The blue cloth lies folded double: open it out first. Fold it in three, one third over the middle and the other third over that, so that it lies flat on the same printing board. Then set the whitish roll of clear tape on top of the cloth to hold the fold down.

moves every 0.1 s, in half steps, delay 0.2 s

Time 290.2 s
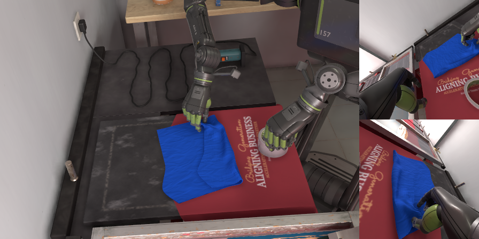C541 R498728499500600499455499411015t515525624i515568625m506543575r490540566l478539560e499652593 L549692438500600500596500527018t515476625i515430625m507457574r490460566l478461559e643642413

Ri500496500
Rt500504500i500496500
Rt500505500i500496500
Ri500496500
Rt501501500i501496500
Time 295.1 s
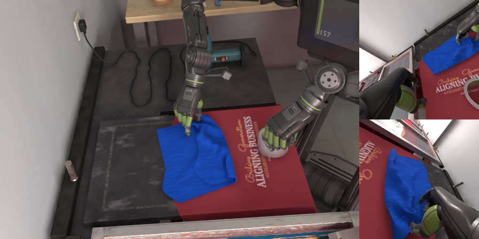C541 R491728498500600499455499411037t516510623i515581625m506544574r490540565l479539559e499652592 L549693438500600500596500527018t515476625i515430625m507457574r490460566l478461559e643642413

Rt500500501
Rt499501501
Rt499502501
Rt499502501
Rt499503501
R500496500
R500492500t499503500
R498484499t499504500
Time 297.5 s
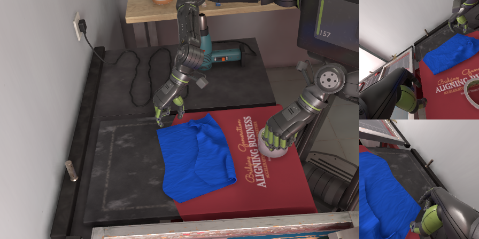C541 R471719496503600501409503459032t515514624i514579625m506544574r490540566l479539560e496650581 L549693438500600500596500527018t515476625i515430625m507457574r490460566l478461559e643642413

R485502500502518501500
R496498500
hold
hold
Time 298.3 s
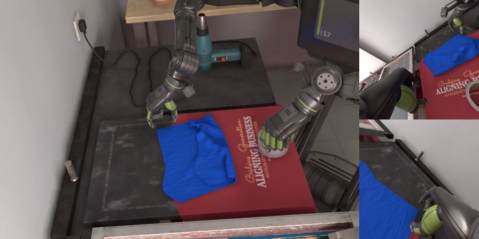C541 R467721496504600501403504476032t515514624i514579625m506544574r490540566l479539560e495651577 L545695439499600499596501527018t515476625i515430625m507457574r490460566l478461559e641643413

L408550513497500512500
L408550513497498512500
L410552514497498512500
L415554512494498513500
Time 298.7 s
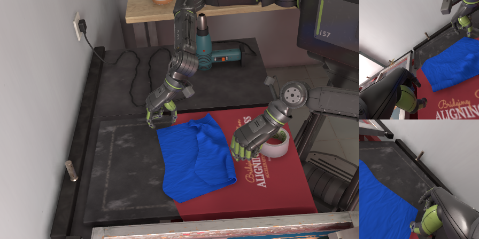C541 R466721496504600501403504476032t515514624i514579625m506544574r490540566l479539560e495651577 L522707442491600498596509528018t515476625i515430625m507457574r490460566l478461559e621652419

L433560511495500511500
L456562510498500510500
L483556508
L506544505
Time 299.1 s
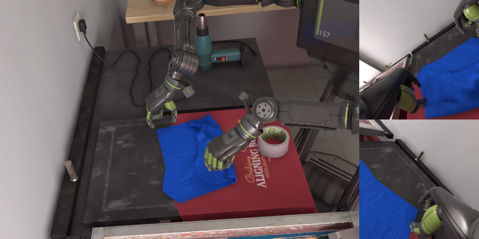C541 R466721496504600501403504476032t515514624i514579625m506544574r490540566l479539560e495651577 L506720444484599495595516528018t515476625i515430625m507457574r490460566l478461559e609662428

L522526504
L531508505
L534498507
L534496507
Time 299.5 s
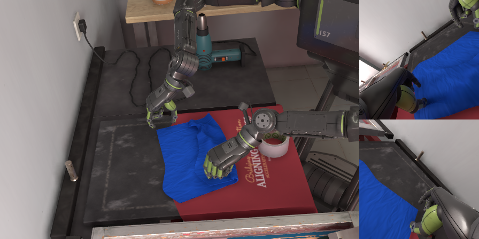C541 R466721496504600501403504476032t515514624i514579625m506544574r490540566l479539560e495651577 L509726445483598495594518528017t515476625i515430625m507457574r490460566l478461559e611666428

L535492505
L538486504
L544478500
L550466497502500496500
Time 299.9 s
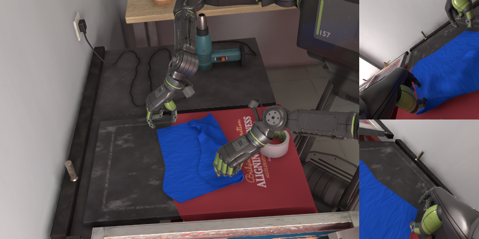C541 R466721496504600501403504476032t515514624i514579625m506544574r490540566l479539560e495651577 L517725446483598495594518528017t515476625i515430625m507457574r490460566l478461559e617666424

L563448492502500490500
L574434488505502485500
L573434485506502483500
L565442488505502485500
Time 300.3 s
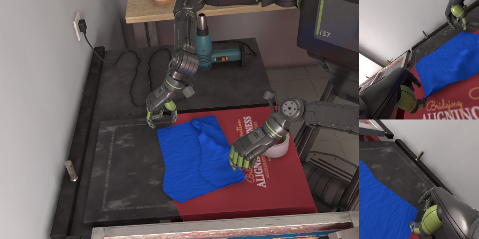C541 R466721496504600501403504476032t515514624i514579625m506544574r490540566l479539560e495651577 L530715445489599497595511528017t515476625i515430625m507457574r490460566l478461559e627658418

L553452491504502486500
L541462492505502489500
L522476495
L508492497
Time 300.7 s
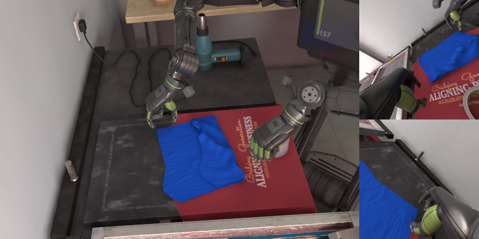C541 R466721496504600501403504476032t515514624i514579625m506544574r490540566l479539560e495651577 L542705442499600500596501527017t515476625i515430625m507457574r490460566l478461559e635649414

hold
hold
L504498502
hold
R504506502
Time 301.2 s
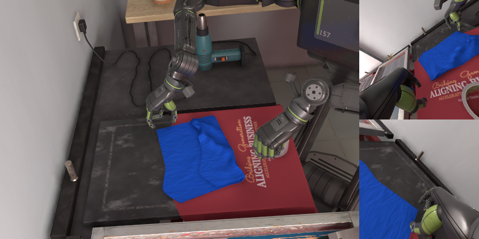C541 R466721496504600501403504476032t515514624i514579625m506544574r490540566l479539560e495651577 L543704442500600500596500527017t515476625i515430625m507457574r490460566l478461559e636648414

R502522501500502500500
R502532501500504500500
R502530501500504500500
R501522503
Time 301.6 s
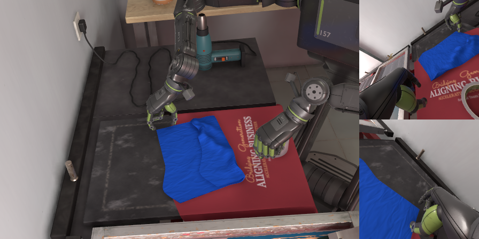C541 R466725496504600501403504477032t515514624i514579625m506544574r490540566l479539560e495652576 L543704442499600500596500527017t515476625i515430625m507457574r490460566l478461559e636648414

R504512502
R504504500
R504502500
Rt500500501i501500500
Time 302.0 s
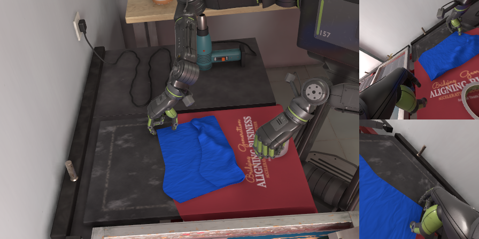C541 R466729496504600501403504478032t515515624i514579625m506544574r490540566l479539560e495655575 L543704442500600500596500527017t515476625i515430625m507457574r490460566l478461559e636648414

hold
hold
R504504500t501499500
Ri501499500
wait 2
Rt501499500
hold
R504502500
Ri500500501
hold
Rt500502500i500498500
Rt501507499i501493499m500500499r500500499l500500499
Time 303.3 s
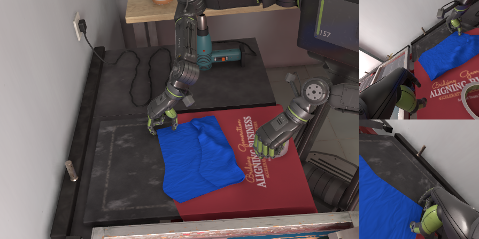C541 R466729496504600501402504478032t515514624i515579626m506544574r490540566l479539560e495655575 L543704442499600500596500527017t515476625i515430625m507457574r490460566l478461559e636648414

Rt501513498i501488498m500500497r500500497l501500497
Rt501516498i501485498
R504504502t501514498i501487498m500500497r500500497l501501497
Rt501509499i501494499m500500497r500500497l501501497
Rt500504500i500499500m500500497
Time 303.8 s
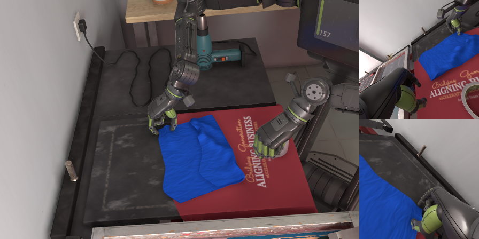C541 R466729496504600501403504478019t515522623i516569624m506544572r490540563l479539557e495655575 L543704442499600500596500527017t515476625i515430625m507457574r490460566l478461559e636648414

Rm500500497r500500497l500500498
Rt500500501i499502501r500500499
Rt500498501i499504501m500500502r500500502l500500502
Rt500500501i499502501m500500507r499500506l500499506
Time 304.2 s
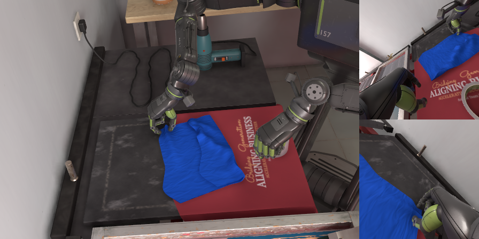C541 R467729496504600501403504478011t515528623i516564624m507544568r491540560l479540554e495655575 L543704442499600500596500527017t515476625i515430625m507457574r490460566l478461559e636648414

Rt500505499i500495499m500500504r499500504l500500504
Rt501511498i502489498m500500499r500501499l500501499
Rt501512497i502488497r500500497l501500497
Rt501511498i501491498m500500497r500500497l501501498
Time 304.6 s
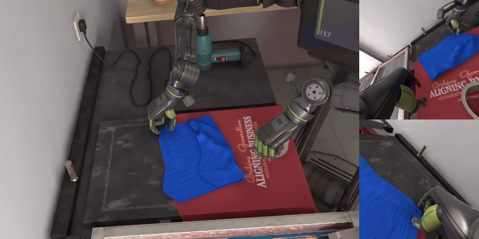C541 R466729496504600501403504478011t515528623i515565624m507544572r490540564l479539558e495655575 L543704442499600500596500527017t515476625i515430625m507457574r490460566l478461559e636648414

Rt501508498i501494498m500500497r500500497l501501498
Rt501508498m500500497l500500498
R501504503t501509498i501494499m500500497r500501497l500500498
Rm500500497r500501497l500500498
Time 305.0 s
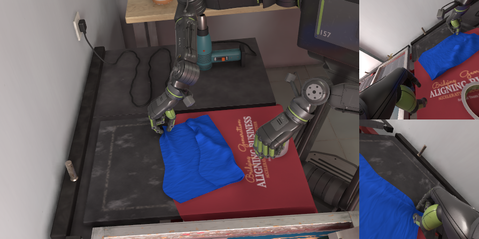C541 R467729496504600501403504478001t515534622i517557623m507544568r490540560l479540555e495655575 L543704442499600500596500527017t515476625i515430625m507457574r490460566l478461559e636648414

Rm500500497l500501498
Rt501510498i501493498m500501498
Ri501492497r499501499l500501499
Rt501511497m500501499l500501499
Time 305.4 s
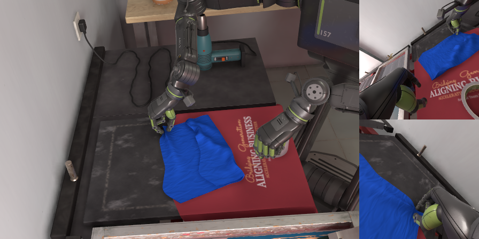C541 R467729496504600501403504478000t515535623i517557624m507544564r490541557l479540552e495655575 L543704442499600500596501527017t515476625i515430625m507457574r490460566l478461559e636648414

Ri501492497r500501499
Rr500501499
R504490495501500503500t501511497
R509476486501502507500
R516464479501502512500
R529460476501500516500t501509497i501492498
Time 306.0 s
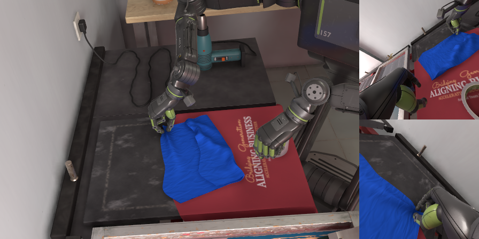C541 R467728495503600501402503478000t516537623i517555623m507545563r490543556l478542551e495655574 L543704442500600500596500527017t515476625i515430625m507457574r490460566l478461559e636648414

R544466481503496517500
R558482489504494515500t501509497
R563496502504494515500t501511497i501491497
R565502512502494514500e500504491
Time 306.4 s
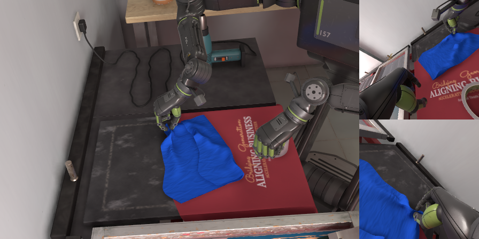C541 R474721491492600503403493477000t515537623i517555624m507545563r490543556l478542551e495654570 L543704442499600500596500527017t515476625i515430625m507457574r490460566l478461559e636648414

R562502522502494514500e500504496
R558500531502492514500t501511496i501490496e502508501
R550506539503492512500t501511496e502510510
R536512545503492512500i502489496
